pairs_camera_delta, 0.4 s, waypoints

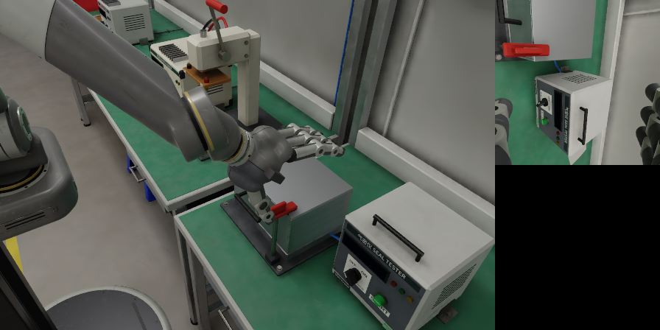R 92 27 715, 60 30 74, 59 -79 -16, 152, tips 0 -93 176, 30 90 178, 0 91 178, -30 91 178. Camera 810, 1 -78 -63

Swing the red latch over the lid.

done
